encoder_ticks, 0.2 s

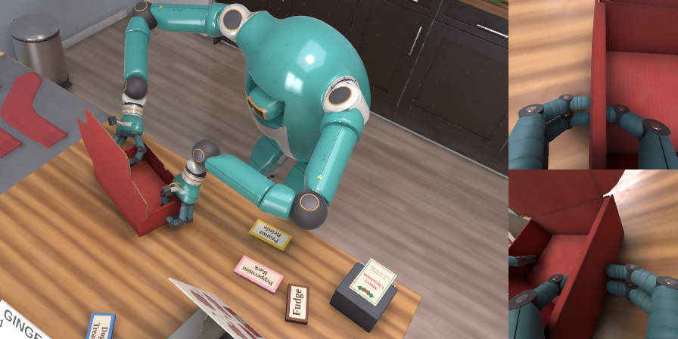R joints 69 74 -59 116 54 -27 147, 554 -129 27, 53 60 -60, 40 -80 -44, 31, tips 0 -23 129, 12 24 131, -12 24 131. L joints 86 52 -63 113 -130 83 -13, 549 101 14, 44 -5 -90, -3 -100 4, 5, tips 0 12 127, 12 -10 129, -12 -10 129. Torso joints 390. Base. Camera 1001 817 1128, -50 -48 -72, -77 63 12
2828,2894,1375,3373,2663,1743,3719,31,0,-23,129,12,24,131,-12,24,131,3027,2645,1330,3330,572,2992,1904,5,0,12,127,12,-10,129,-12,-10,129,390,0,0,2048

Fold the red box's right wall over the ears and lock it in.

2825,2900,1373,3370,2675,1765,3706,30,0,-25,130,12,23,131,-12,23,131,3020,2641,1324,3322,569,2983,1900,0,0,0,120,12,1,124,-12,0,124,390,0,0,2048
